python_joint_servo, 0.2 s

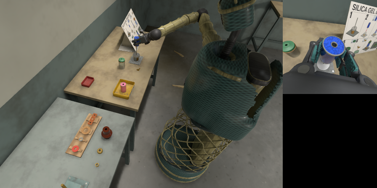R joints 109 73 66 132 35 70 85, 716 -370 201, 80 -18 -58, -23 -97 0, 46. Torso joints 627. Base. Camera 205 892 1014, 21 -63 -74, -93 -37 5
arm.servo_j([1.902, 1.277, 1.154, 2.305, 0.611, 1.220, 1.489])
arm.gripper.move(0.046)
torso.move(0.627)
base.move(0.000, 0.000, 0.000)

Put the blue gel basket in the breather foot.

arm.servo_j([1.894, 1.278, 1.149, 2.306, 0.595, 1.216, 1.498])
arm.gripper.move(0.041)
